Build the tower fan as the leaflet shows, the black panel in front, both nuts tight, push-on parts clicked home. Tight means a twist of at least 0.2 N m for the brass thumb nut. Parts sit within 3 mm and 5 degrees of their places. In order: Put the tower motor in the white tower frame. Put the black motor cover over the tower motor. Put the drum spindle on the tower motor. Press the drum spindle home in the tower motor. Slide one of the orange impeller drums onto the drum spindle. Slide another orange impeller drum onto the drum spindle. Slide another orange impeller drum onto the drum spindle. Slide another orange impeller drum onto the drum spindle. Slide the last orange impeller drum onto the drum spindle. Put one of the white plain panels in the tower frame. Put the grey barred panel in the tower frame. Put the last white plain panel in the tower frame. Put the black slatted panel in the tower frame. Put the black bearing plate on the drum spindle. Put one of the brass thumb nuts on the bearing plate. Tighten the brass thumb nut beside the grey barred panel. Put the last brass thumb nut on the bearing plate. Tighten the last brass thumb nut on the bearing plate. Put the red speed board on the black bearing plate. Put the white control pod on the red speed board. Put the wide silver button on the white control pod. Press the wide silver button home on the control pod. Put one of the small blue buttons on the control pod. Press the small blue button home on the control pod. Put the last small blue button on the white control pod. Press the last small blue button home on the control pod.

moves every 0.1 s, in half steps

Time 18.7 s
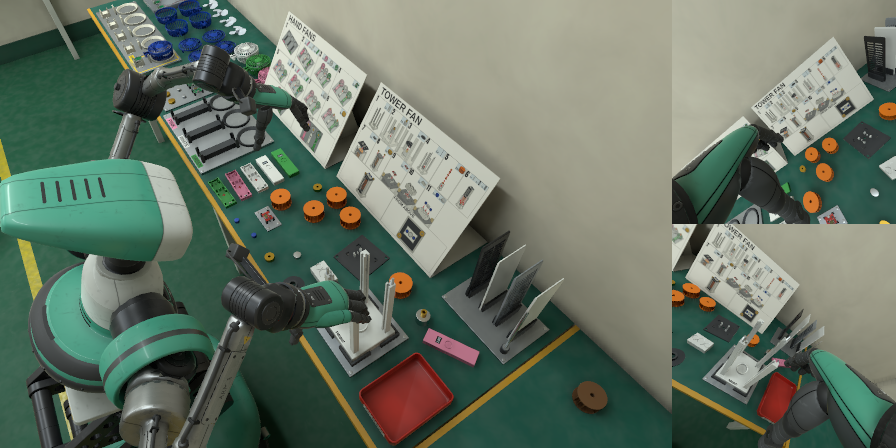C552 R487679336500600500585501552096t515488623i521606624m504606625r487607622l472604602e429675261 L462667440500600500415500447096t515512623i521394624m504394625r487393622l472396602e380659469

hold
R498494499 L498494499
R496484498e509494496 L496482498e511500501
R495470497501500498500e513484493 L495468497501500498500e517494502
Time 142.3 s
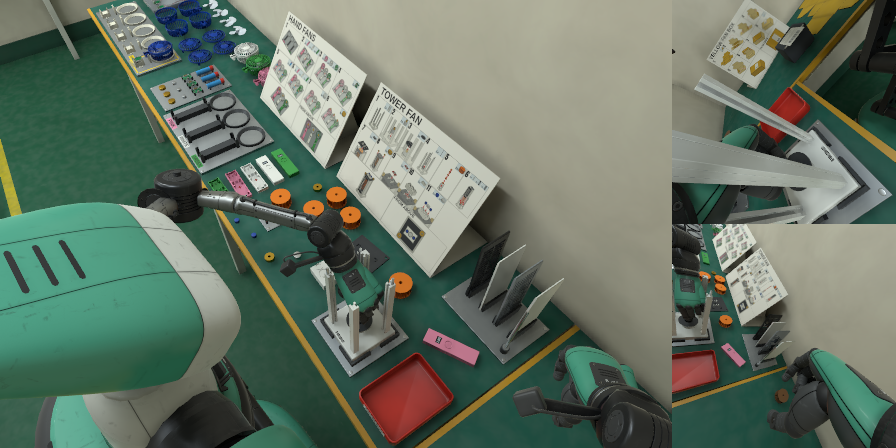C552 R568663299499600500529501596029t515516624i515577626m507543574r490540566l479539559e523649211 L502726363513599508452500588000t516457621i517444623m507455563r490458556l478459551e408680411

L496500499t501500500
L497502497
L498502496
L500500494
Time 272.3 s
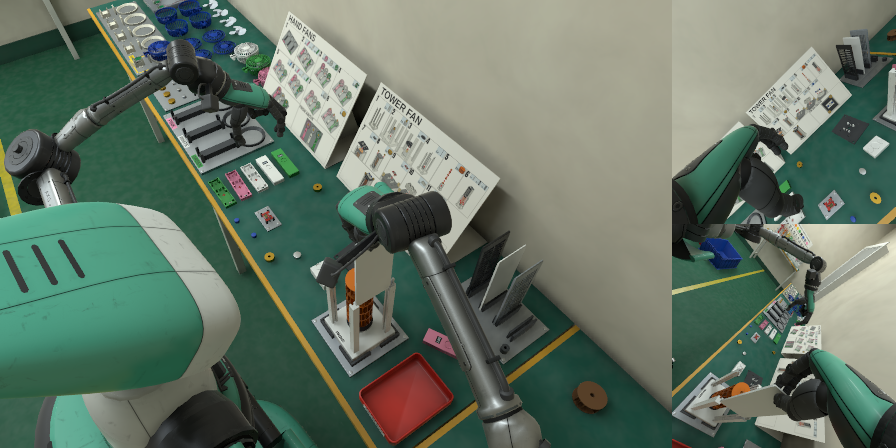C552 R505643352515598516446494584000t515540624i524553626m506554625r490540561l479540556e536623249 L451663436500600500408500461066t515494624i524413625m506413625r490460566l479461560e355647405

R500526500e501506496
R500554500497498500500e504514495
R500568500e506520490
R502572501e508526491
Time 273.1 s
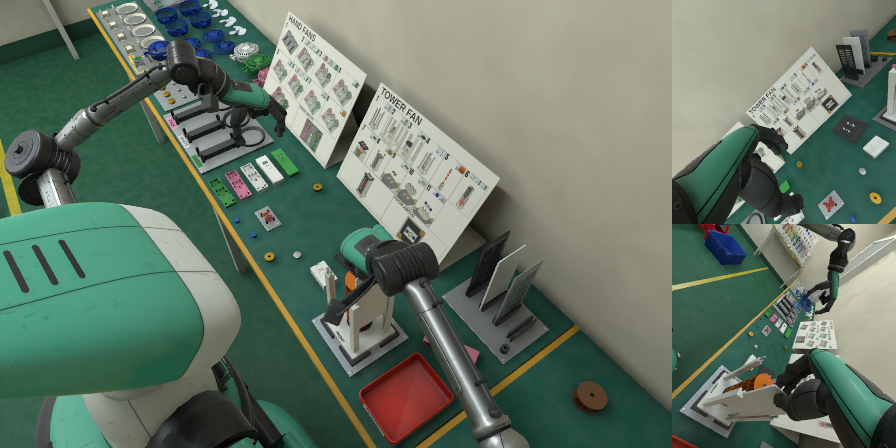C552 R505670352514598515445495584000t515540624i524553626m506554625r490540561l479540556e538632246 L451663436500600500408500461066t515494624i524413625m506413625r490460566l479461560e355647405

R500580500
R500574500
R498558499
R498542499e503508497
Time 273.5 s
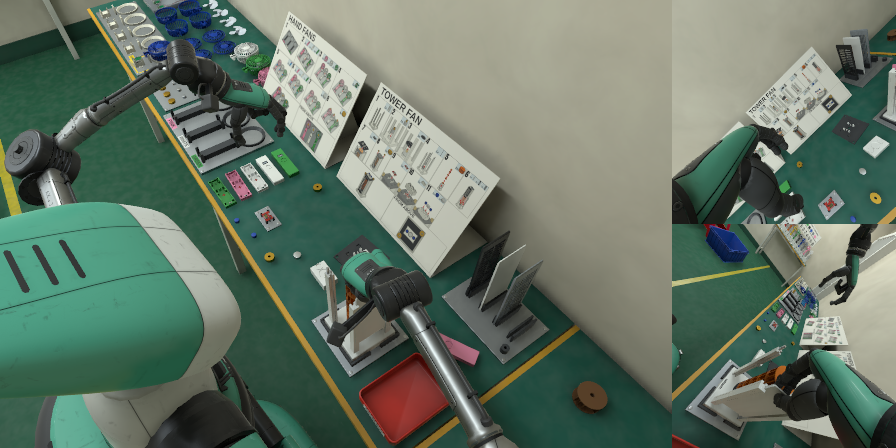C552 R505686352514598515445495584000t515540624i524553626m506554625r490540561l479540556e539638246 L452663436500600500408500461066t515494624i524413625m506413625r490460566l479461560e355647405

R500520500
hold
R500500500
hold
Rt503515494i498492497m500493496
R500498497t501505498i499497499m500497499
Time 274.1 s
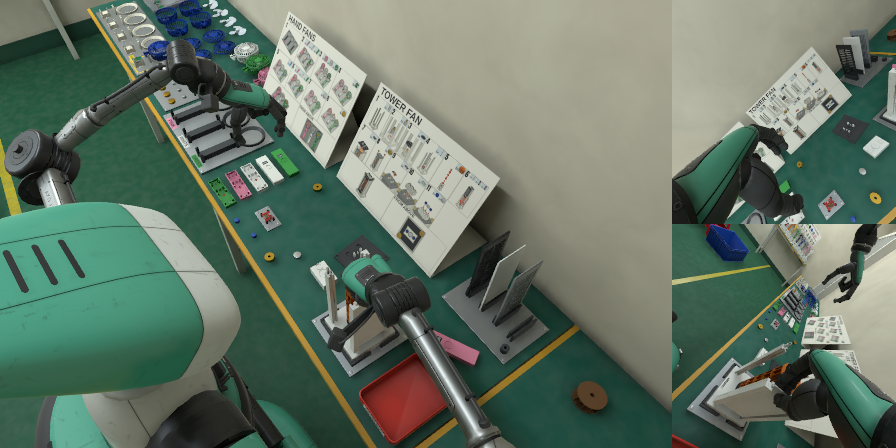C552 R505689352514598515445495584000t516540624i524553626m506554625r490540561l479540556e539638246 L452663436500600500408500461066t515494624i524413625m506413625r490460566l479461560e355647405

R500496497t500499500i500501500m500501500
R498496499t500499500i500501500m499501500
R498492499t500498500i500502500m500502500
R498478499t500498500i500502500m500502500
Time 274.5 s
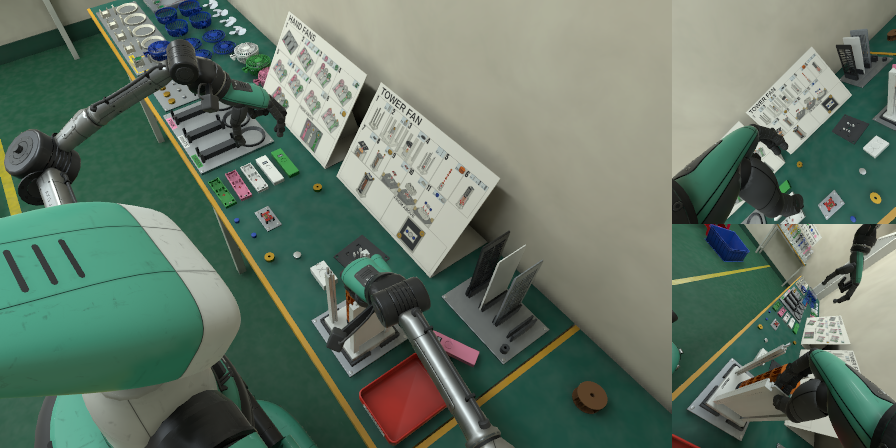C552 R504688352515598515445495584003t515537625i524555626m506556626r490540561l479540556e539638246 L451663436500600500408500461066t515494624i524413625m506413625r490460566l479461560e355647405

R506462500t500495500i500506500m500505500r500500501l500500501
R530452505t500493500i500509500m500508500r500500502l500500502
R558448510t500494500r500500503
R582456515500502500500l500500502
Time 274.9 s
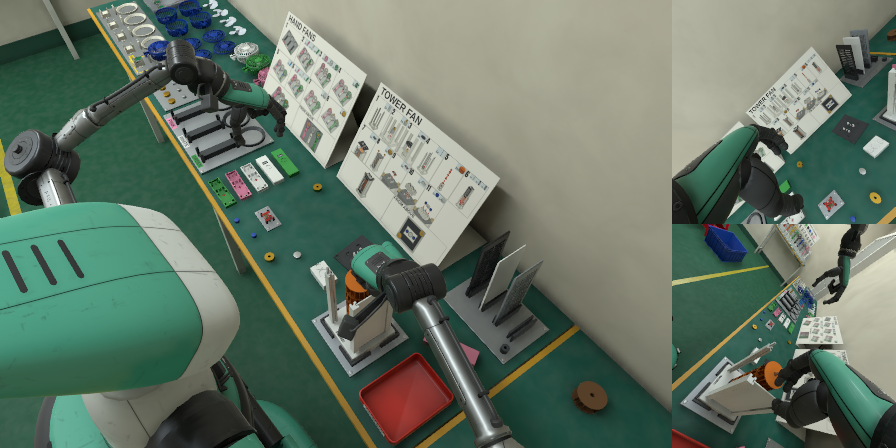C552 R511679353515598515445495584018t515531624i524564626m506563626r490540563l479540557e539636245 L451663436500600500408500461066t515494624i524413625m506413625r490460566l479461560e355647405

R598470518498502499500r500500502e501498508
R604488520i499500499r500500502l500500501e503498515
R604500520498500499500l500499501
R605510518
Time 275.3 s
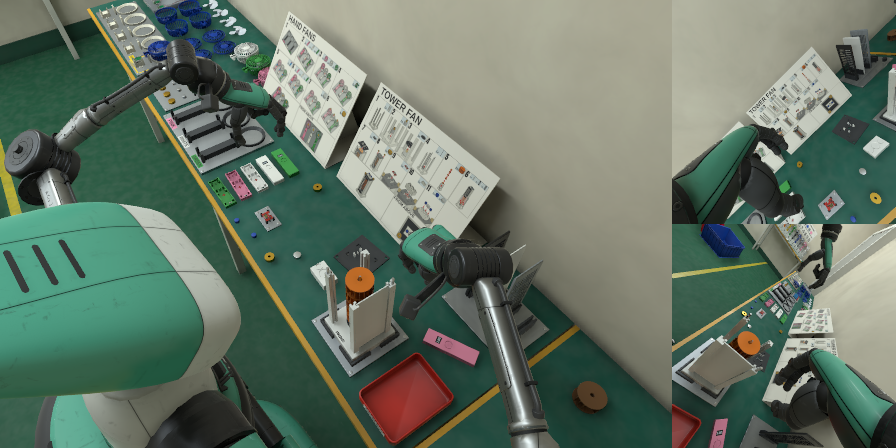C552 R533675357515598514446496584020t515530624i524564625m506564626r490540566l479539559e540637248 L452663436500600500408500461066t515494624i524413625m506413625r490460566l479461560e355647405

R604516517498502499500
R604518517497502497500
R604518520e505506544
R604518520e504506551
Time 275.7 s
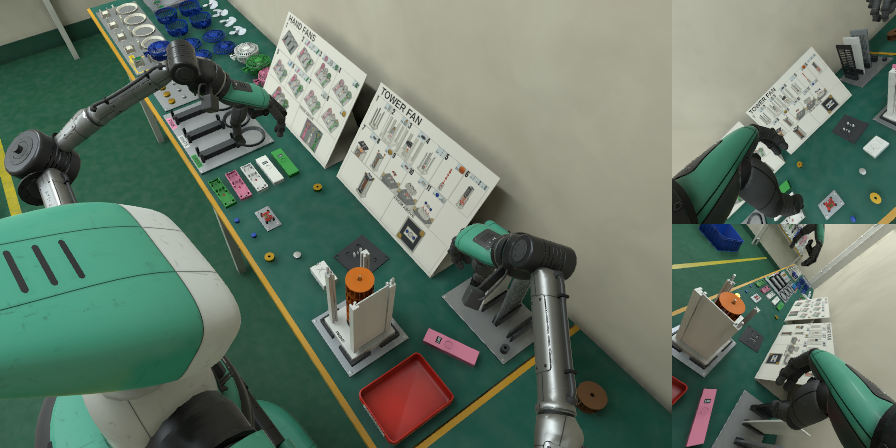C552 R555679361515598512446498584020t515529624i523565625m506564626r490540566l478539559e541640256 L452663436500600500408500461066t515494624i524413625m506413625r490460566l479461560e355647405

R602518519500500497500e503510558
R602518519e498510564
R598520518498502496500e494512571
R573526513
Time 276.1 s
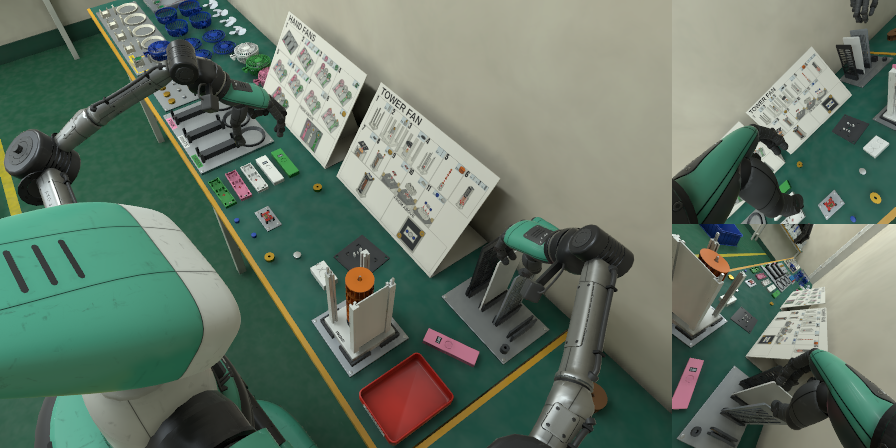C552 R577683364516598512446499584020t515529624i523565625m506564626r490540566l478539559e541642270 L452663436500600500408500461066t515494624i524413625m506413625r490460566l479461560e355647405

R542532507
R519522503
hold
hold
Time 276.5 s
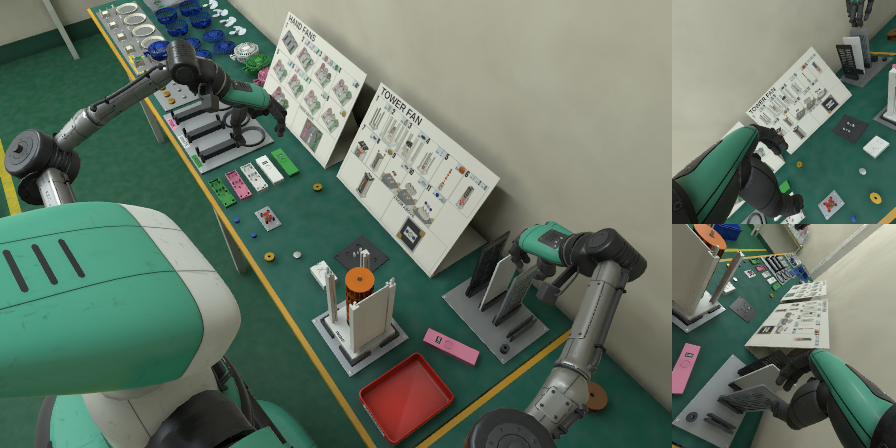C552 R583688365517598511447500585020t515529624i523565625m506564626r490540566l478539559e540645276 L452663436500600500408500461066t515494624i524413625m506413625r490460566l479461560e355647405

hold
hold
R496518507497500497500
R494534513494500498500
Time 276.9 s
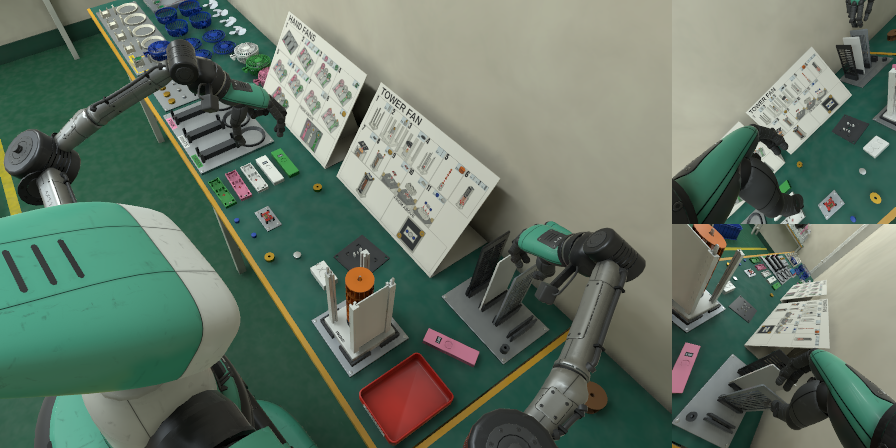C552 R583689366518598510447501585020t515529624i523565625m506564626r490540566l478539559e540645276 L451663436500600500408500461066t515494624i524413625m506413625r490460566l479461560e355647405

R497540510
R500534503
R500522500
hold
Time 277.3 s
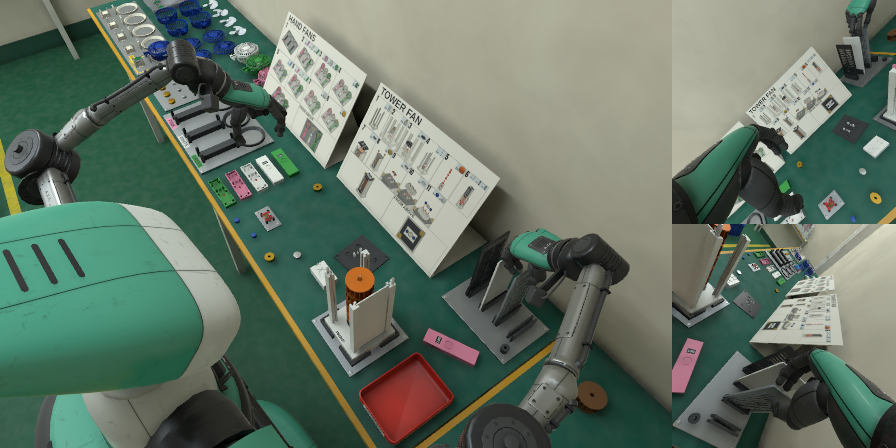C552 R582696367518598508447503585020t515529624i523565625m506564626r490540566l478539559e540648278 L452663437500600500408500461066t515494624i524413625m506413625r490460566l479461560e355647405

hold
hold
Rt500503500i500499500m500496499
Rt500505500i500496500m500494499
Rt500505500m500494500
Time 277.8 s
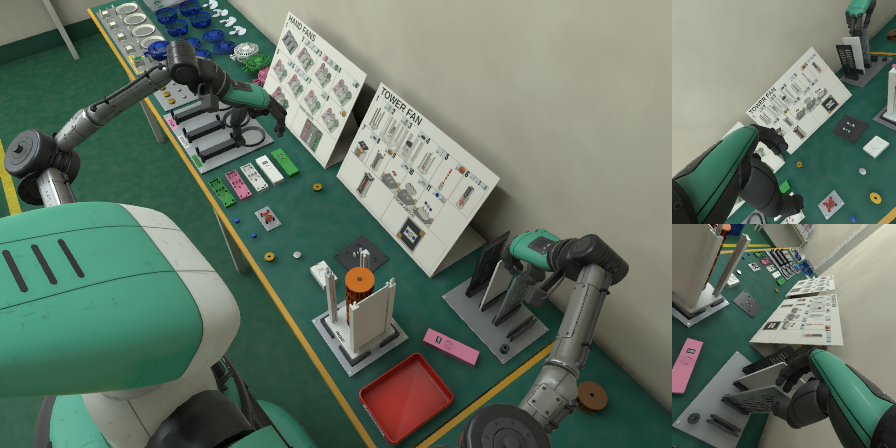C552 R582696367518598509447503585015t515532625i523563625m506561625r490540566l478539559e540648278 L452663436500600500408500461066t515494624i524413625m506413625r490460566l479461560e355647405

Rt500505500i500496500m500495500
Rt500505500i500496500m500495500
Rt500505500i500496500m500495500
Rt500505500i500496500m500495500
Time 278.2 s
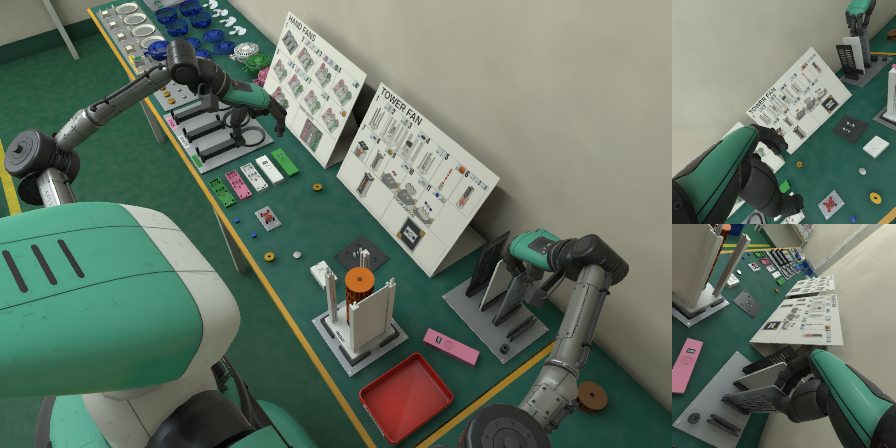C552 R582696367518598509447503585004t515537625i523558625m506555626r490540566l478539559e540648278 L451663436500600500408500461066t515494624i524413625m506413625r490460566l479461560e355647405

Rt499500500i500496501m500500499
Ri500496500m500500499
Rt500500499i500494499
Rt501511497i499497498m500495498r500500499
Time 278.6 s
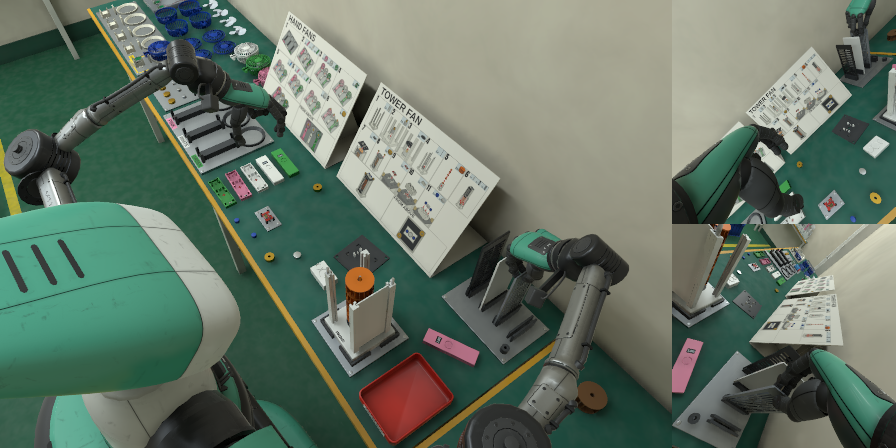C552 R582696367518598509447503585002t515537625i524553626m506555625r490540566l478539559e540648278 L452663436500600500408500461066t515494624i524413625m506413625r490460566l479461560e355647405

Rt502519494i498495498m499492497r500500497l501501498
Rt502524491i498493496m499490495
Rt502521492i498491496m499489495r500500497l501501497
Rr500500497
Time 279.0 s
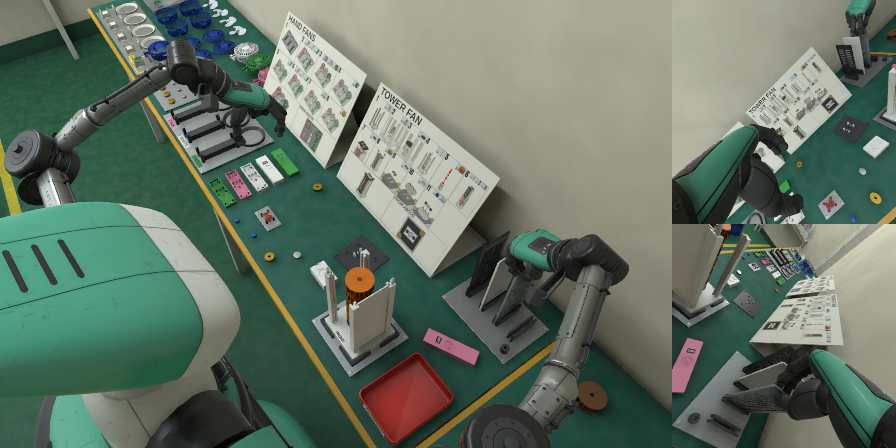C552 R582696367518598509447503585000t515540624i523554625m506554625r490540562l479540556e540648278 L452663436500600500408500461066t515494624i524413625m506413625r490460566l479461560e355647405

Rr500500497l500500498
Rr500500497l500500498
Rt504520492l500500498
hold
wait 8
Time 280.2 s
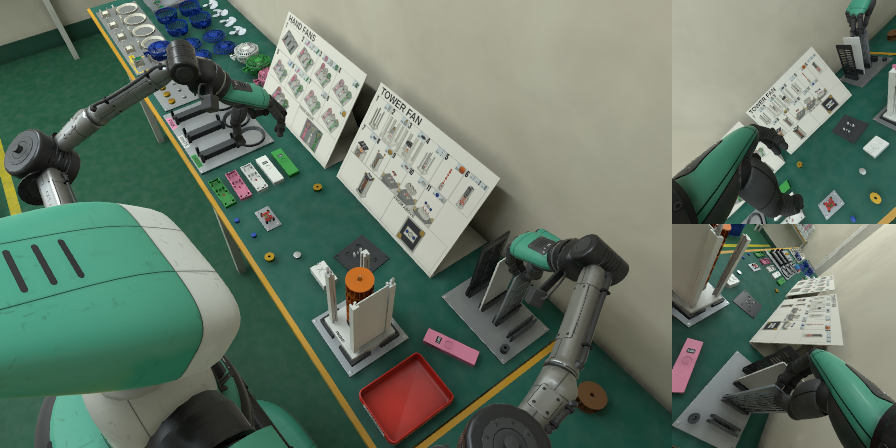C552 R582696367518598509447503584000t515540624i523554625m506554625r491540559l479540554e540648278 L452663436500600500408500461066t515494624i524413625m506413625r490460566l479461560e355647405

R501472498
R498442496498500499500
R482422487e503460479
R466416479e504454459
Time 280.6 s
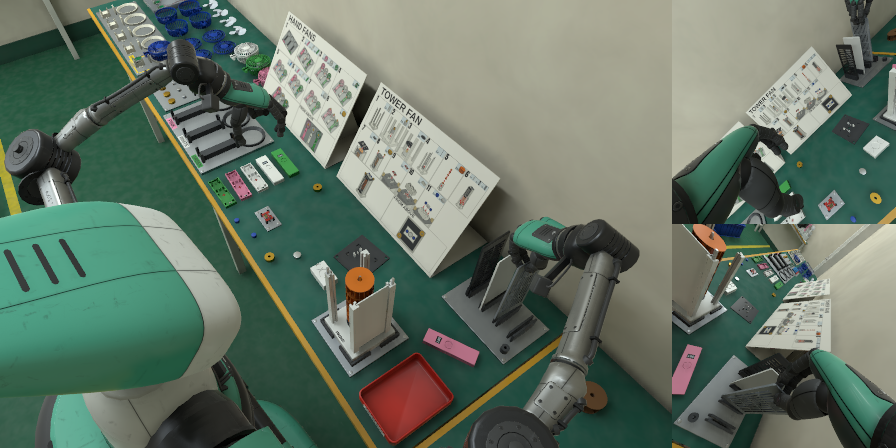C552 R580684366519598508447504584000t516540625i523554625m506553625r491540559l479540554e540643276 L452664437500600500408500461066t515494624i524413625m506413625r490460566l479461560e355647405

R452412470
R445410466
R442412466499504502500
R441412474499512502500
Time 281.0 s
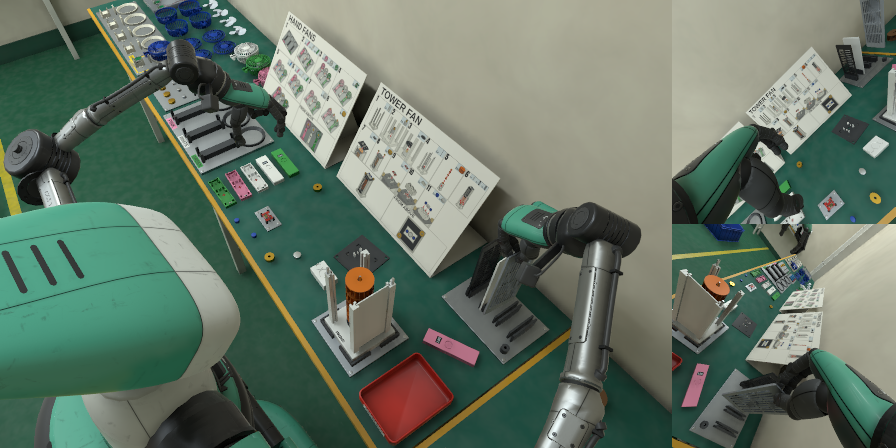C552 R568665359519598507449504586000t516540625i523554625m506553625r491540559l479540554e540635264 L452663436500600500408500461066t515494624i524413625m506413625r490460566l479461560e355647405

R438422487500522500500e490458460
R439432498502532501500
R444446505502536501500
R450456510502536501500
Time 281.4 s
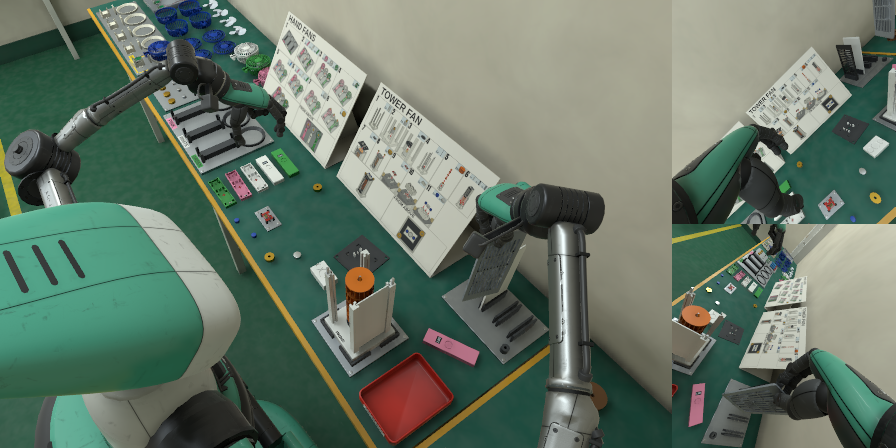C552 R556652358521598504470503595000t516540625i523554625m506553625r491540559l479540554e538627257 L451663436500600500408500461066t515494624i524413625m506413625r490460566l479461560e355647405

R454464514502536501500
R457466513500538500500
R457468513500538500500
R454468514501538498500e481458507
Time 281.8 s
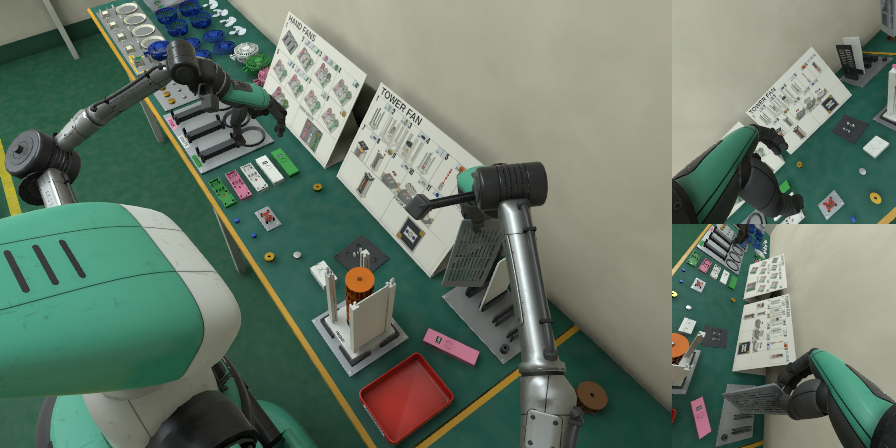C552 R547644361521598498498502600000t516540625i523554625m506553625r491540559l479540554e535620257 L452663436500600500408500461066t515494624i524413625m506413625r490460566l479461560e355647405

R454470514501538498500e478456513
R454470514501538498500e477458517
R453472515503538500500e476460525
R452474517503536500500e473458529
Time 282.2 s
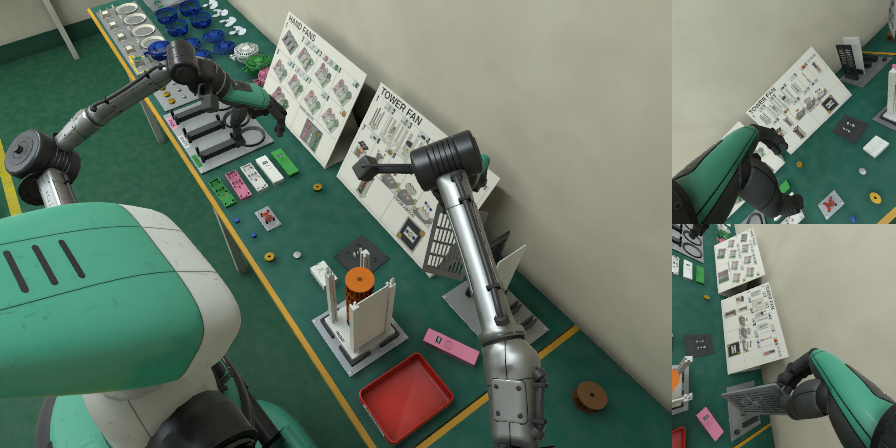C552 R537638364521598494526500596000t516540625i523554625m506553625r491540559l479540554e530611261 L452663436500600500408500461066t515494624i524413625m506413625r490460566l479461560e355647405

R452478517501536498500
R450480515500538500500
R450482515500538500500
R449484517501538498500
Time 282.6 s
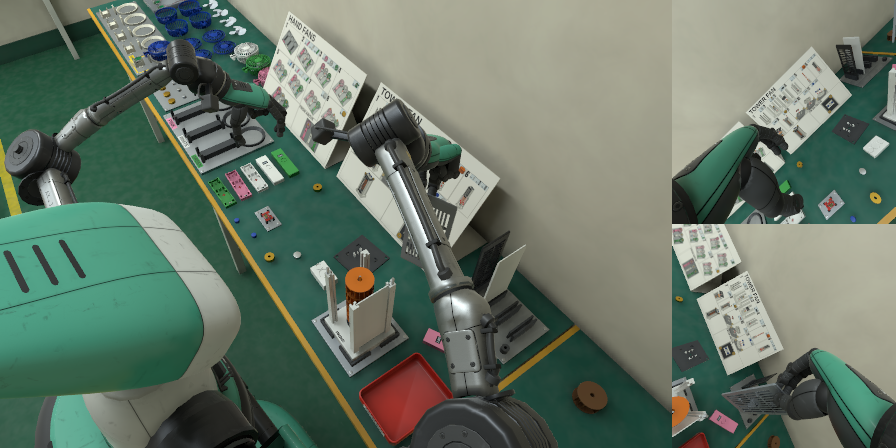C552 R526634367519597489552499585000t516540625i523554625m506553625r491540559l479540554e524603268 L451663436500600500408500461066t515494624i524413625m506413625r490460566l479461560e355647405

R449486517501538498500
R447486516501538498500e453464546
R447488516500538500500e450468547
R450490515500536500500e450474547
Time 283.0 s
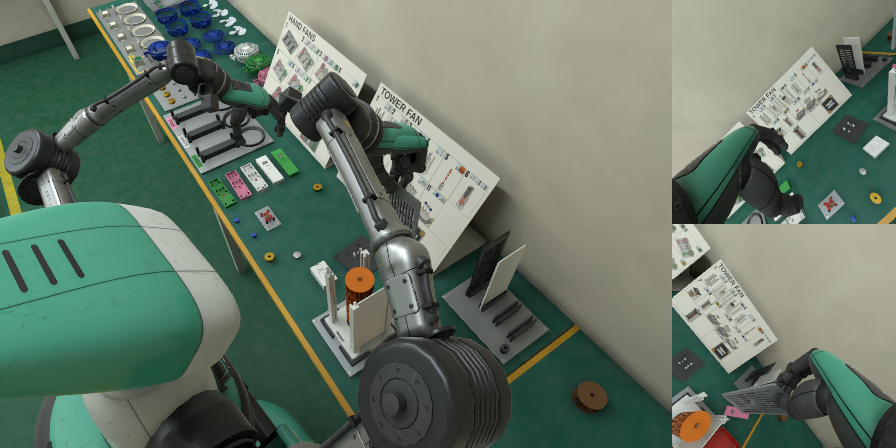C552 R515631371516597485574498567000t516540625i523554625m506553625r491540559l479540554e514595278 L451663436500600500408500461066t515494624i524413625m506413625r490460566l479461560e355647405

R460504513500528500500
R471516509501520498500
R486516504500512500500
R497506500500504500500
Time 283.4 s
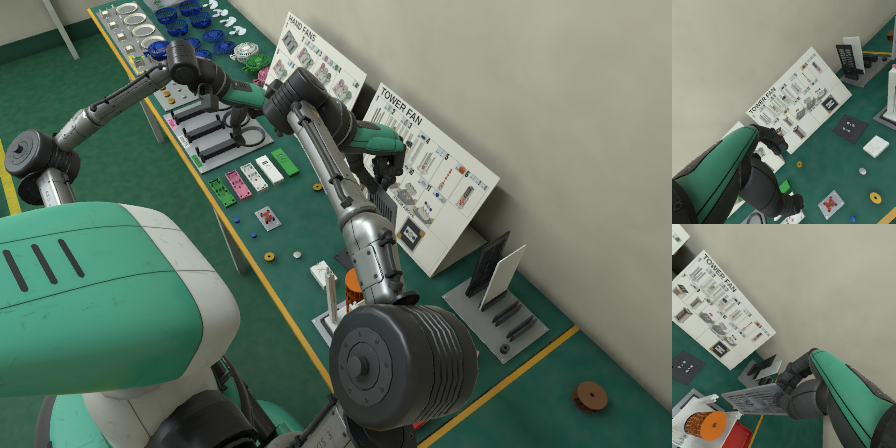C552 R509634373514597483583498556000t516540625i523554625m506553625r491540559l479540554e508593285 L451663437500600500408500461066t515494624i524413625m506413625r490460566l479461560e355647405

hold
hold
hold
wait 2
R496506502496494502500
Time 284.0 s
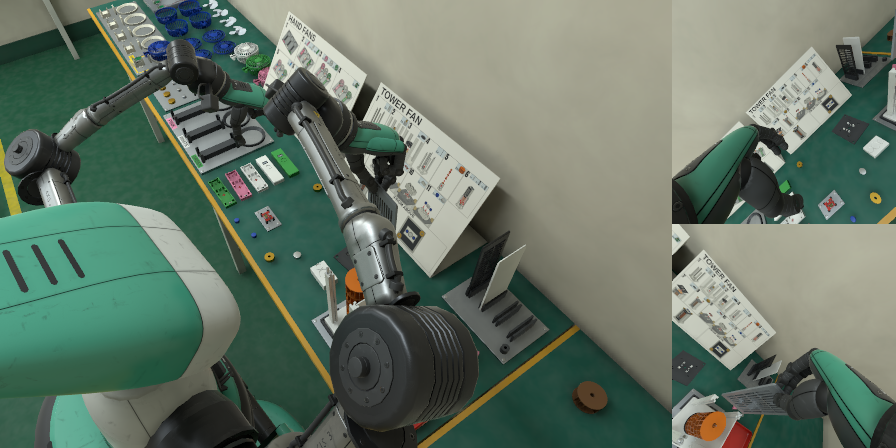C552 R510634373515598483582497557000t516540625i523554625m506553625r491540559l479540554e508593285 L451663436500600500408500461066t515494624i524413625m506413625r490460566l479461560e355647405

R493514502493488502500
R495520503496490502500
R499522502
R498514499
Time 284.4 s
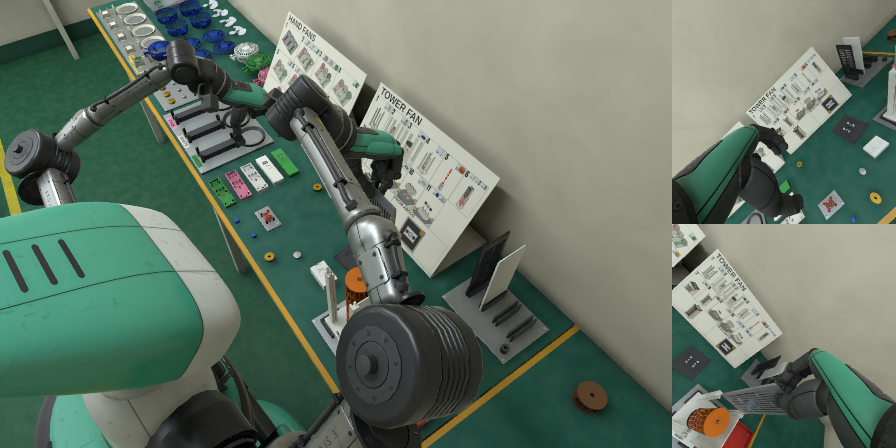C552 R509638373515597481579500562000t516540625i523554625m506553625r491540559l479540554e510595285 L451663436500600500408500461066t515494624i524413625m506413625r490460566l479461560e355647405

R498506499
hold
hold
hold
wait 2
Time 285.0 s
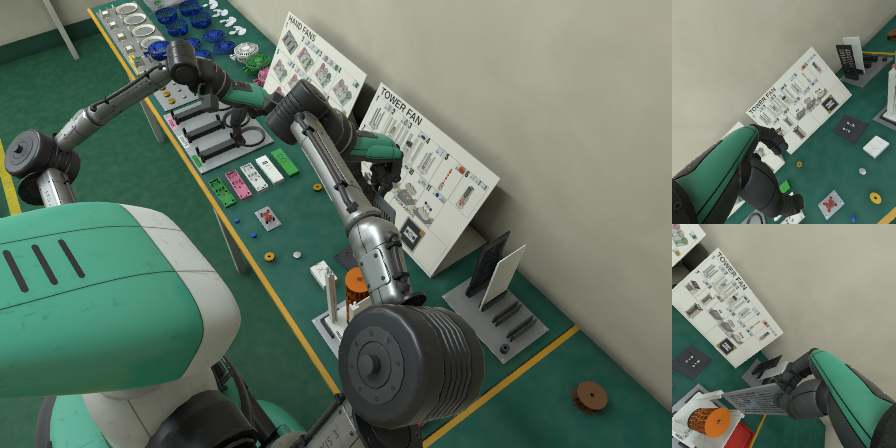C552 R509639373514597481579500562000t516540625i523554625m506553625r491540559l479540554e510595285 L451663436500600500408500461066t515494624i524413625m506413625r490460566l479461560e355647405

R503500497
R505500497
hold
hold
hold
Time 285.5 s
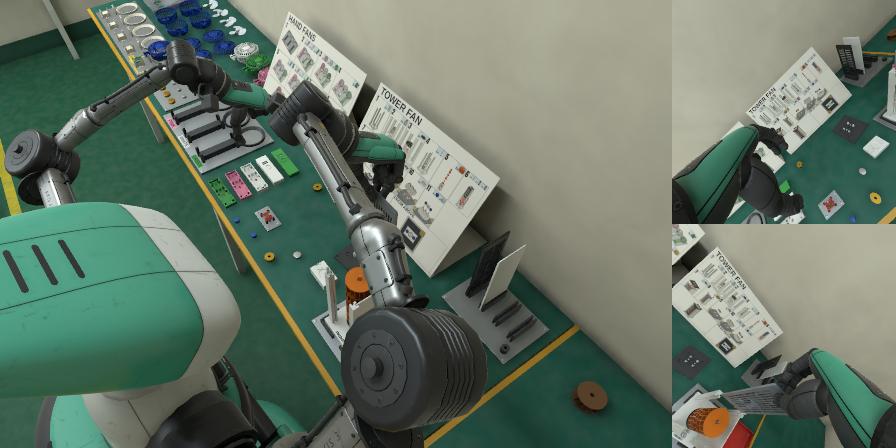C552 R509639373514597481579500562000t516540625i523554625m506553625r491540559l479540554e510595285 L451663436500600500408500461066t515494624i524413625m506413625r490460566l479461560e355647405

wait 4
R501500498
hold
R500502497
hold
R500504500
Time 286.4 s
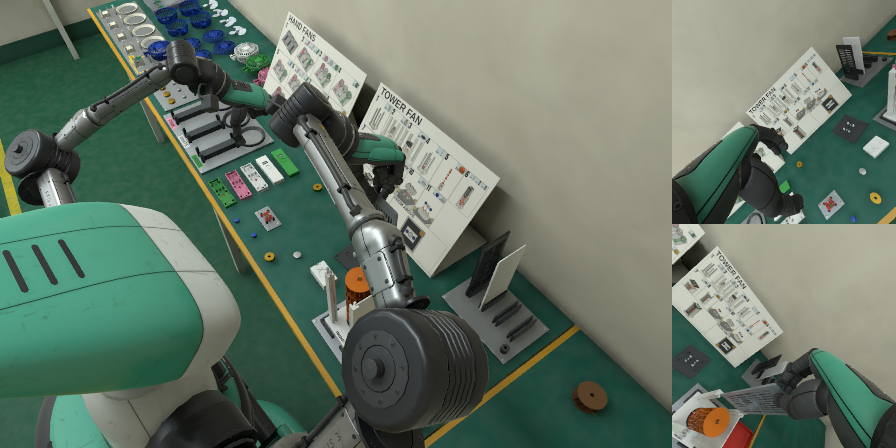C552 R509639372514597481579500562000t516540625i523554625m506553625r491540559l479540554e511595285 L451663436500600500408500461066t515494624i524413625m506413625r490460566l479461560e355647405

R500504500
R500506500
R500508500
R500510500
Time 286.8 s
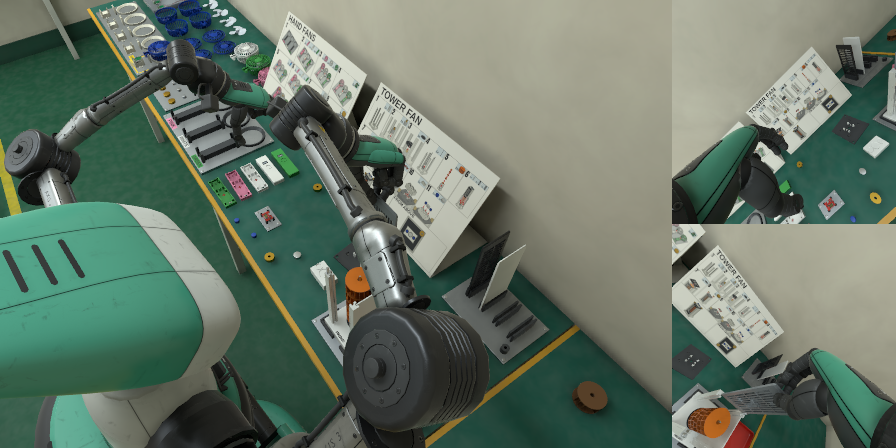C552 R509641372514597481579500562000t516540625i523554625m506553625r491540559l479540554e511595285 L451663436500600500408500461066t515494624i524413625m506413625r490460566l479461560e355647405

R500510497
R500508497
hold
R500500500
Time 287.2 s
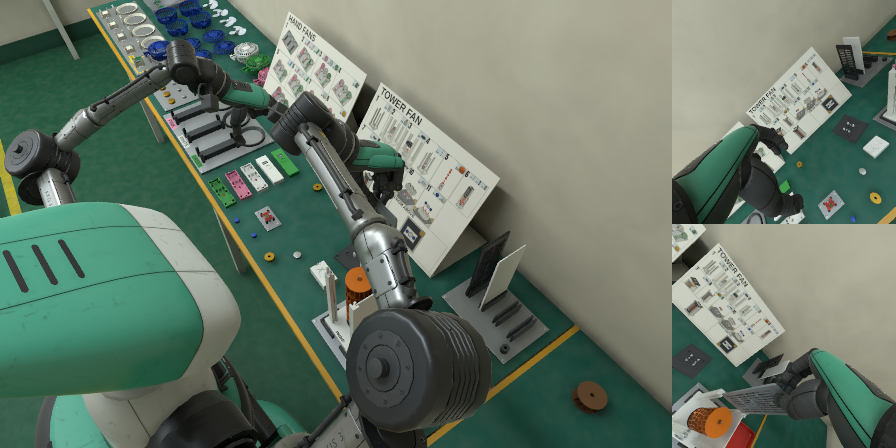C552 R509642372515597481579500562000t516540625i523554625m506553625r491540559l479540554e511596285 L451663436500600500408500461066t515494624i524413625m506413625r490460566l479461560e355647405

hold
hold
R499532502e499502504
R499566502498500499500
R499584502
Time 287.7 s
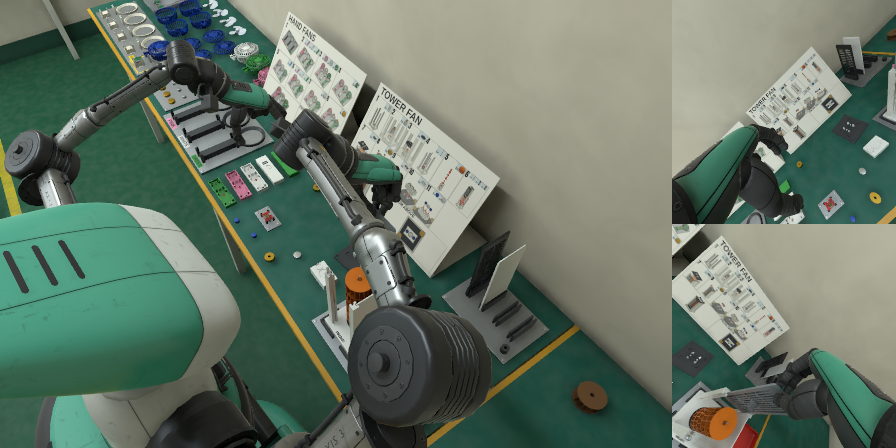C552 R509652373515597481579500562000t516540625i523554625m506553625r491540559l479540554e512597286 L451663436500600500408500461066t515494624i524413625m506413625r490460566l479461560e355647405

R499590502
R500598500e512520520
R500600500e509520523
R498598499e509524526
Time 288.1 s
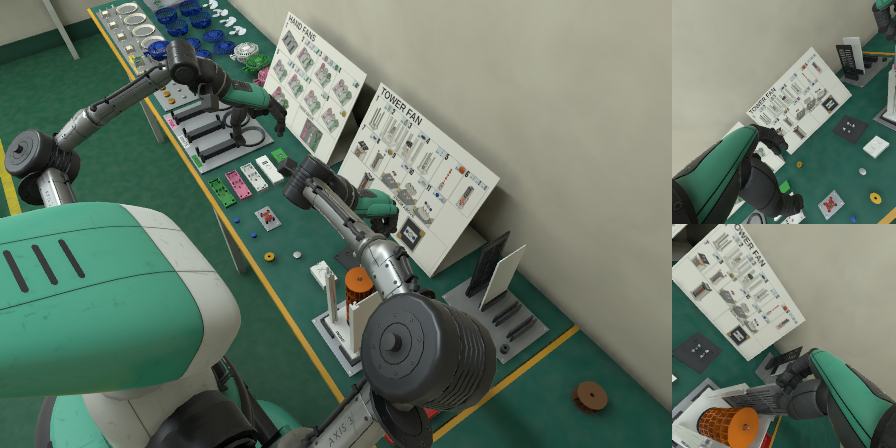C552 R509673373515597480579500562000t516540625i523554625m506553625r491540559l479540554e515601290 L452663436500600500408500461066t515494624i524413625m506413625r490460566l479461560e355647405

R498594499e511528528
R500578500
R499554502e511526518
R497528500e509520511
